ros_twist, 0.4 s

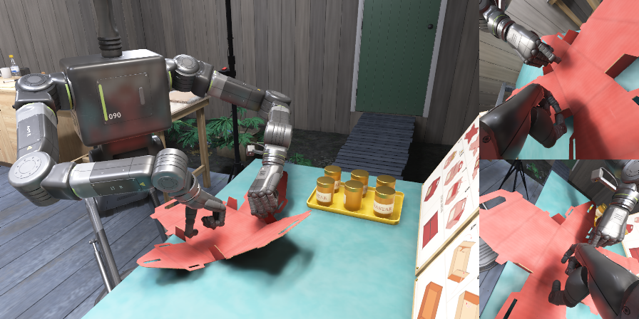R 489 29 38, 3 -13 -99, -24 96 -13, 24, tips 17 23 106, 15 81 112, 6 44 75, -10 40 66, -21 39 60. L 524 205 32, 33 8 -94, -23 97 0, 0, tips 19 -36 107, 19 -52 108, 7 -45 62, -10 -42 56, -22 -42 51. Base. Camera 1172 -270 554, -78 48 -40, 54 84 -5

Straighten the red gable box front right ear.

right_twist: {linear: {x: -0.083, y: -0.046, z: 0.022}, angular: {x: 0.17, y: 0.04, z: 0.00}}
right_gripper: {position: 0.019}
right_thumb: {thumb_x: 0.000, thumb_y: 0.000, thumb_z: 0.000}
right_index: {index_x: 0.002, index_y: -0.012, index_z: -0.005}
right_middle: {middle_x: 0.000, middle_y: 0.000, middle_z: 0.000}
right_ring: {ring_x: 0.000, ring_y: 0.000, ring_z: 0.000}
right_little: {little_x: 0.000, little_y: 0.000, little_z: 0.000}
left_twist: {linear: {x: -0.074, y: -0.049, z: 0.037}, angular: {x: 0.08, y: 0.54, z: 0.02}}
left_gripper: {position: 0.018}
left_thumb: {thumb_x: -0.004, thumb_y: 0.031, thumb_z: 0.002}
left_index: {index_x: -0.005, index_y: -0.041, index_z: 0.000}
left_middle: {middle_x: 0.000, middle_y: 0.003, middle_z: 0.017}
left_ring: {ring_x: 0.001, ring_y: 0.004, ring_z: 0.010}
left_little: {little_x: -0.001, little_y: 0.003, little_z: 0.012}
cmd_vel: {linear: {x: 0.000, y: 0.000}, angular: {z: 0.000}}
